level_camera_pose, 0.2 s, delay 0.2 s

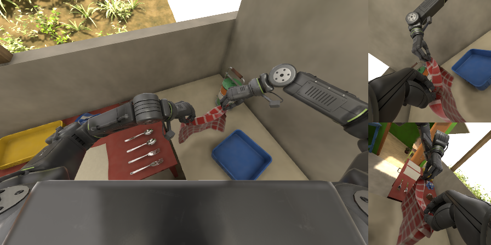R 181 420 314, -17 99 1, -98 -17 7, 0, tips 14 39 101, 19 50 105, 5 48 104, -9 36 47, -18 35 43. L 14 421 251, 14 99 9, -81 17 -56, 0, tips 14 -37 102, 20 -49 105, 5 -48 104, -9 -36 47, -18 -35 43. Base. Head 0 60. Camera 1542, 0 87 50, 100 0 0
R545605329483599501402483507000t500500500i500500500m500500500r500500500l500500500 L504605313514599509419517444000t500500500i500500500m500500500r500500500l500500500 B500500500 E500500

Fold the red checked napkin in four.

R545613330483598502402483508000t500511495i499492497m500494497l501499500 L503613314514598511419517444000t500487495i499511496m500508496r500501500l501501500 E501500
